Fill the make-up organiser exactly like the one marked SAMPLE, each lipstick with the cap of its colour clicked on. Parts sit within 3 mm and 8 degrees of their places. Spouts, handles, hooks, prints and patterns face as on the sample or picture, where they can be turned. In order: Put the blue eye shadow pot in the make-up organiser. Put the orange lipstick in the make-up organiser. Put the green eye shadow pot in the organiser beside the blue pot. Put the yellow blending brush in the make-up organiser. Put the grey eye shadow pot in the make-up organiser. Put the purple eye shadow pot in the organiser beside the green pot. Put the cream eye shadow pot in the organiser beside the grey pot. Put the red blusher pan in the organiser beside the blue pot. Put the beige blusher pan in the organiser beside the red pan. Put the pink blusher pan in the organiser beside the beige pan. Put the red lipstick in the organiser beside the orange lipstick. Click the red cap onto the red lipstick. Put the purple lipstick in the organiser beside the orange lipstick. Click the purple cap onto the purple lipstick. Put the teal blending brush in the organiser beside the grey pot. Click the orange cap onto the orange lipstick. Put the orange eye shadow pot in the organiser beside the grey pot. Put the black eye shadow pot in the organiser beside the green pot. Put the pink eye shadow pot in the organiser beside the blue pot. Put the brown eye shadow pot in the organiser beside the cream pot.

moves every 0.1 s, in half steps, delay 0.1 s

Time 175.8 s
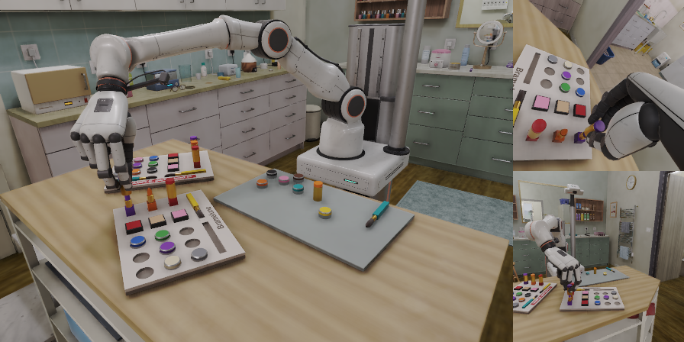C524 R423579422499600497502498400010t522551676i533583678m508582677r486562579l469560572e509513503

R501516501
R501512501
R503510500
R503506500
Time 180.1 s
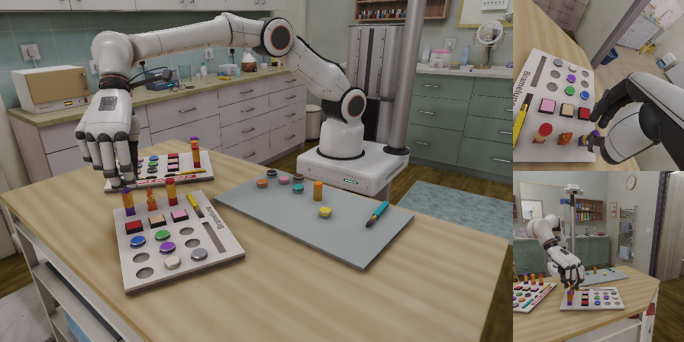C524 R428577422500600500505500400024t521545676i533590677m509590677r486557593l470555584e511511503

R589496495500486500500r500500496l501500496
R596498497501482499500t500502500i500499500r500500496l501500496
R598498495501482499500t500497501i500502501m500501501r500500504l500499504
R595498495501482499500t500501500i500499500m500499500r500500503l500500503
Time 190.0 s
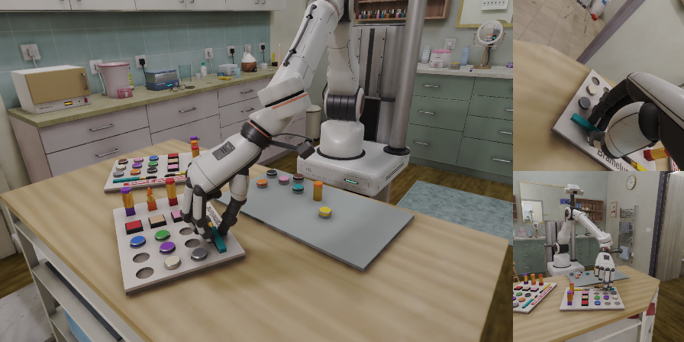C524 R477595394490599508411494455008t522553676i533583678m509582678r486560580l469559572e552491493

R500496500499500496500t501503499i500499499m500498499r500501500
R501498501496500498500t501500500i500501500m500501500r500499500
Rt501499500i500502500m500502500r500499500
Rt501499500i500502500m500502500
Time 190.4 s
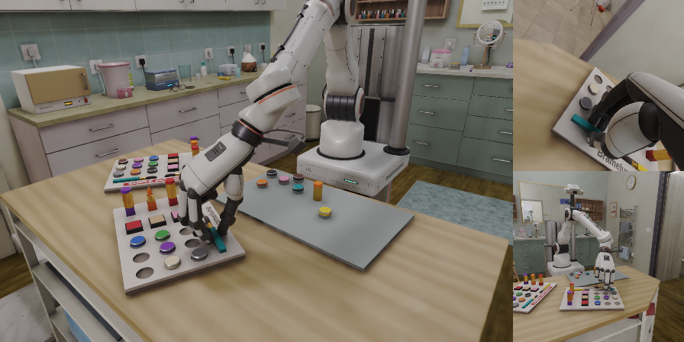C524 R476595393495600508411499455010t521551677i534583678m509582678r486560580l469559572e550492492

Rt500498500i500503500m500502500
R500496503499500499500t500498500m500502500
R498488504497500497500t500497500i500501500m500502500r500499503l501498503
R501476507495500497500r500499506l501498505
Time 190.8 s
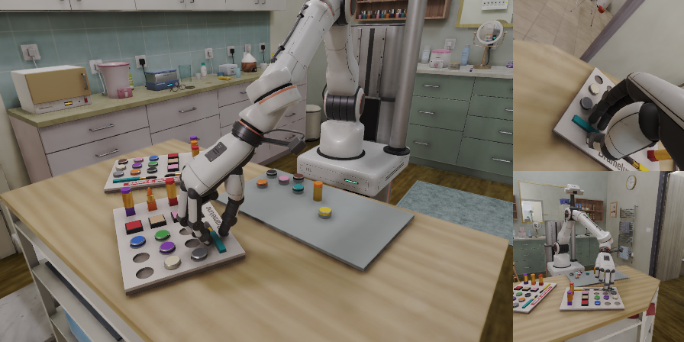C524 R477595393495600508411499455015t522549677i533586678m509585678r486560580l469559572e550492492

R513458515493504495500r500499505l500498504
R531448526493506495500t500497500i500502500m500503500r500499508l501498507
R553456541495510497500t500495500i500504500m500504500
R569472553495516497500t500496500r500499506l501499505
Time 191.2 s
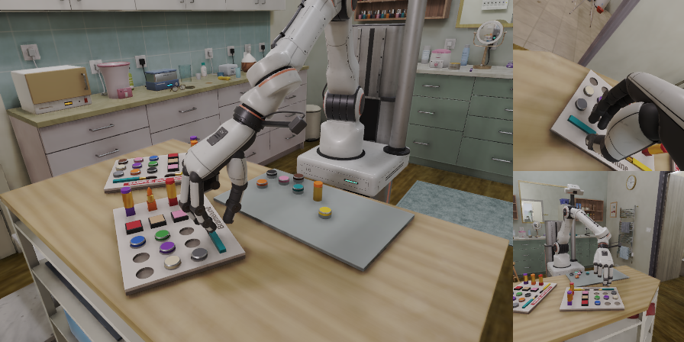C524 R480588395498600503410500457019t522547677i533587678m509587678r486558587l469556578e553488498

R580488560496518498500
R585496561499518499500r500500503l500500502
R589500563501520499500l500500502
R586500563503520497500
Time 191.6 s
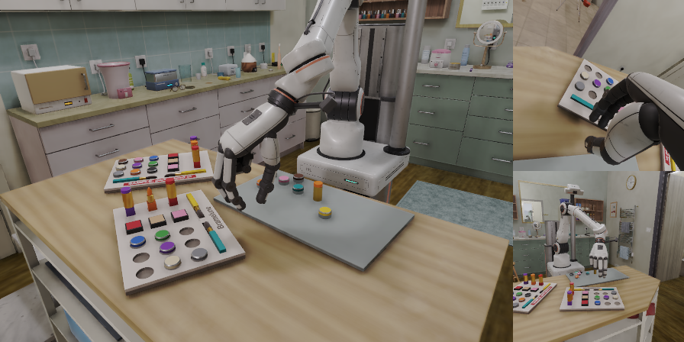C524 R497584407499600499405499469026t521543677i533590678m509590678r486557593l470555583e563481512

R587500564503518497500
R587500564503518497500
R589500563503520497500
R587502561503518497500
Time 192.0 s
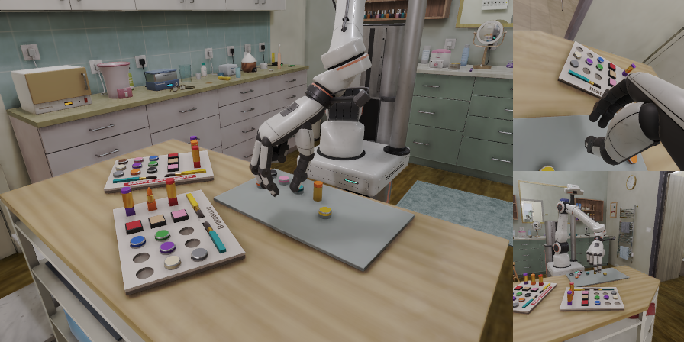C524 R516584421499600499401499483026t521543677i533590678m509590678r486557594l470555585e570478524

R575502554503516497500
R560500546503514497500
R541500531503508497500
R522500515503504497500
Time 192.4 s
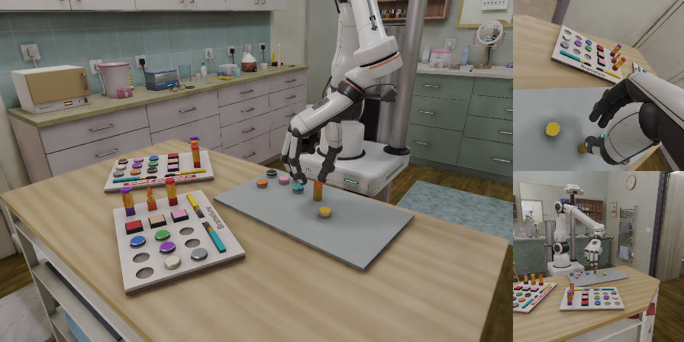C524 R532584432499600499400499496026t521543677i533590678m509590678r486557594l470555585e572477533

R507500505
R500500503
hold
hold
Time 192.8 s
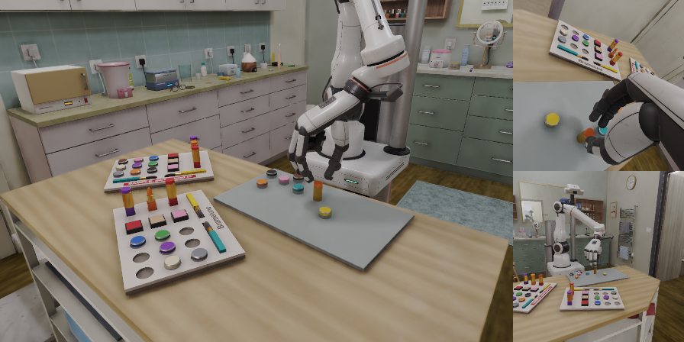C524 R535584434500600500400500498026t521543677i533590678m509590678r486557594l470555585e572477534

R501508501
R503520503
R503534503
R501542501t500503500i500498500m500497500
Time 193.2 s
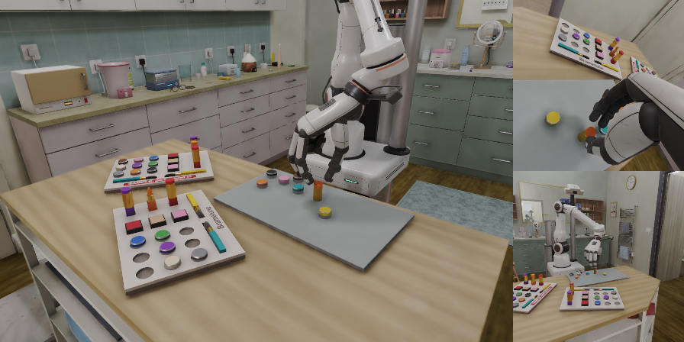C524 R535587434500600500400500498026t521543677i533590678m509590678r486557594l470555585e572477533

R499534501t500508500i500493500m500491500
R499518501t500504500i500495501m500499500
Rt501509498i499496499m500496498r500500498l500500499
Rt502521493i499492497m499491496r500500496l501501496
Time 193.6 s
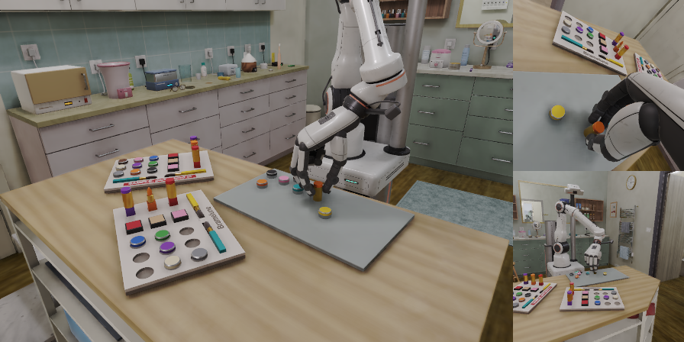C524 R535594434500600500400500498016t522548677i534585678m509585678r486557594l470555585e572478529

Rt502521493i499491496m499489496r500500496
Rt501520493i498490496m499490496r500500496l501501496
R499500501t501520493i498488496r500500496l501501496
Rt502521492m500490496r500500496
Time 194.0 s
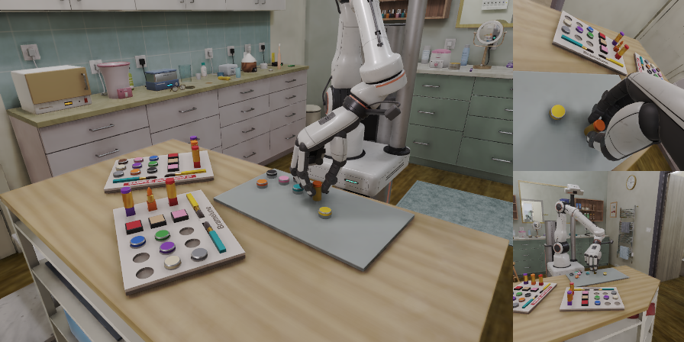C524 R535594434500600500400500498011t522552675i534585677m508583677r486557590l470556580e572478529

Rr500501496l500501497
Ri497488496r499501496l500501497
R500494503
R499486501t502520493i497487496r500501496l500501497
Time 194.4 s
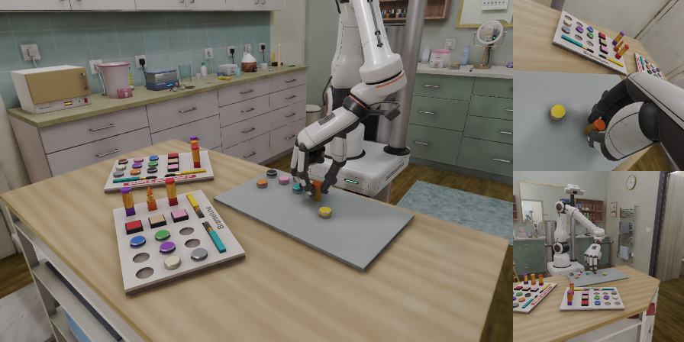C524 R535594434500600500400500498010t522553675i534585678m509583677r486558584l470558576e572478529

R493472501500502500500
R482456500
R463444498500506500500r499502498l500501499
R441436497500510500500
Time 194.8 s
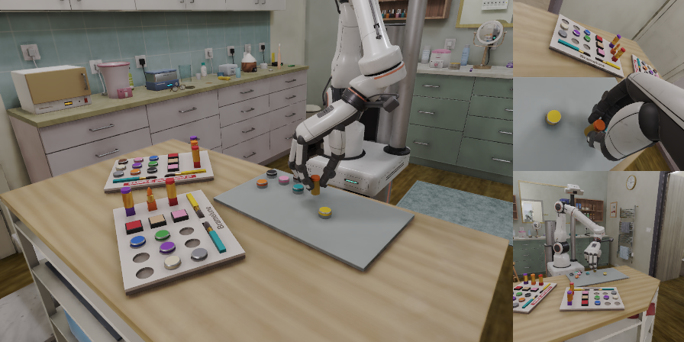C524 R534588434500600500400500499010t522552675i534585678m509583677r486559581l469559573e572477532

R424438493500512500500t502522492i498486495m500489495r499502499
R413446492500512500500t502521492i498487495
R408462494501514501500t502524491i497486495m499488495
R405478494500514503500t502528489i497484494m499486493
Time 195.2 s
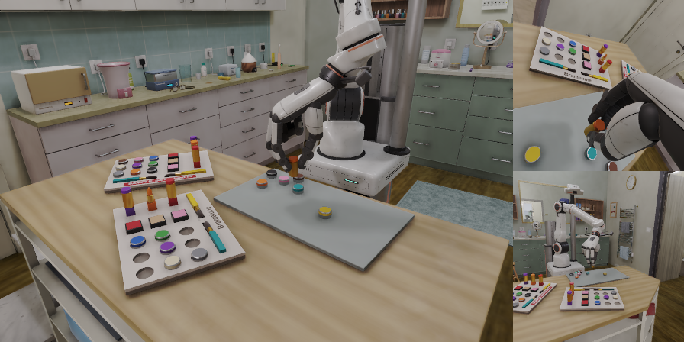C524 R518575433501600500400501507010t522552675i534585678m509583677r486561580l469560572e572477531

R405492494500514503500t503531487i496483493m499485492
R404498495500514503500
R405500494500514503500m499485493
R405500494500514503500
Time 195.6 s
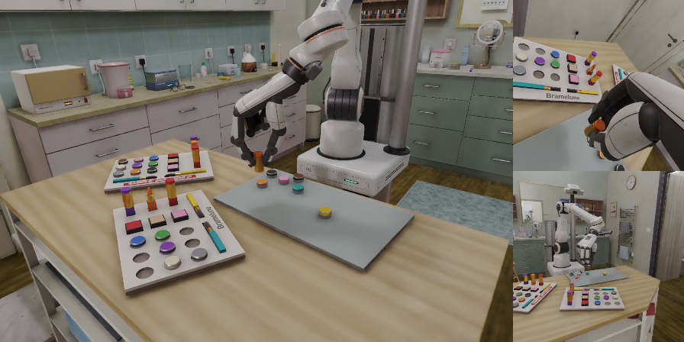C524 R498572431501600500402501517010t521552675i533585677m508582677r486561580l469560572e567478522

R408500494500514503500
R408500494500514503500
R405500494500514503500
R405500494498514504500
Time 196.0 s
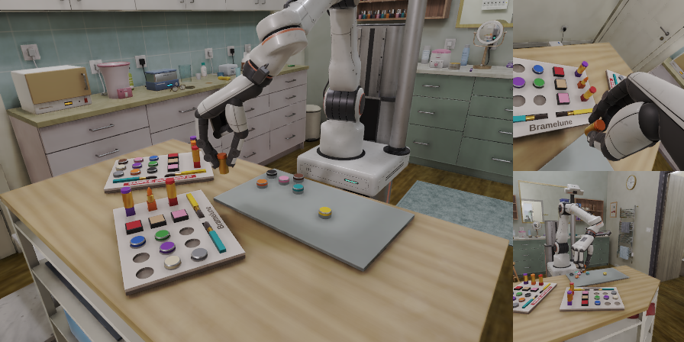C524 R477572430501600501404501528010t521553675i533585677m508582677r486561580l469560572e559482512

R407500495498514504500
R408500494500514503500
R408504494499514501500
R408510494499514501500
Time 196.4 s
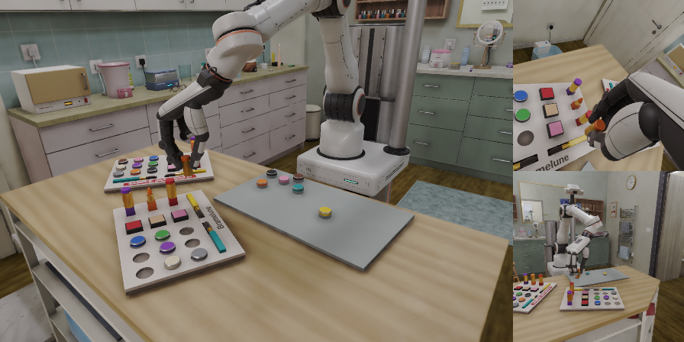C524 R457572428501600501407501538010t521553675i533585677m508582677r486561580l469560572e548488502

R418514496500512503500
R432518496500510503500
R455518498498508504500
R475512499
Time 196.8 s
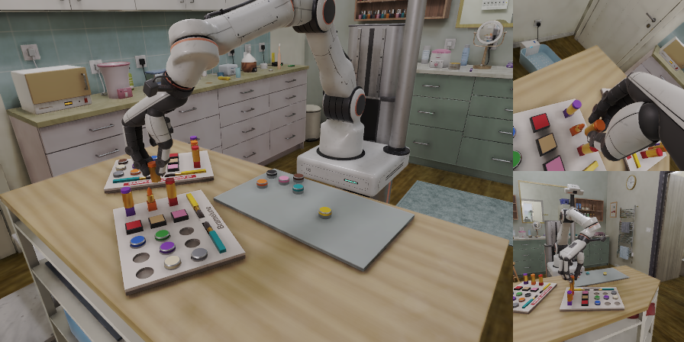C524 R438575427502600501411501546010t521553675i533585677m508582677r486561580l469560572e536497493

R492504500
R499500501t502524491i498485495m500488495r500501499l500500499
Rt501519494i498487496m500490496
Rt501520493
